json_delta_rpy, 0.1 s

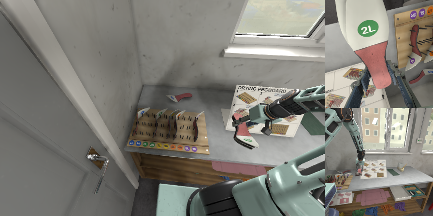R 434 -229 177, 30 16 -94, -3 99 15, 46. Base. Head 6 49. Camera -2 143 762, 66 7 -75, 10 -99 0

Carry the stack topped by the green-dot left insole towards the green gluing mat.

{"arm": {"grip": 0.24}, "base": {"forward": 0.6, "left": -4.5, "turn_left": 0.0}}
